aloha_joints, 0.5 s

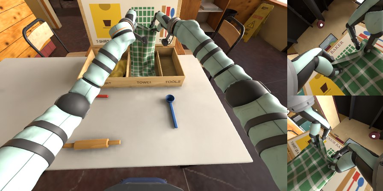R joints 88 32 -36 53 84 -22 -14, 826 -43 988, 62 46 -64, 52 38 77, 0, tips 15 27 104, 21 39 105, 3 39 105. L joints 83 15 -20 64 -1 -49 57, 828 43 999, 78 -7 -62, -62 6 -79, 0, tips 13 -26 104, 19 -37 104, 4 -37 104. Torso joints 120. Base. Head 0 36. Camera 238 0 1211, 60 0 -80, 0 -100 0
[1.452, 0.264, -0.342, 1.109, -0.026, -0.859, 0.997, 0.00, 0.013, -0.026, 0.104, 0.019, -0.037, 0.104, 0.004, -0.037, 0.104, 1.539, 0.556, -0.630, 0.933, 1.463, -0.393, -0.238, 0.00, 0.015, 0.027, 0.104, 0.021, 0.039, 0.105, 0.003, 0.039, 0.105, 0.120, 0.000, 0.000, 0.000, -0.001, 0.620]

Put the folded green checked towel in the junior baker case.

[1.465, 0.261, -0.354, 1.028, -0.076, -0.770, 1.013, 0.00, 0.014, -0.039, 0.100, 0.016, -0.030, 0.100, 0.004, -0.033, 0.102, 1.539, 0.496, -0.574, 0.827, 1.603, -0.377, -0.478, 0.00, 0.014, 0.040, 0.100, 0.016, 0.030, 0.100, 0.004, 0.033, 0.102, 0.120, 0.000, 0.000, 0.000, -0.001, 0.622]
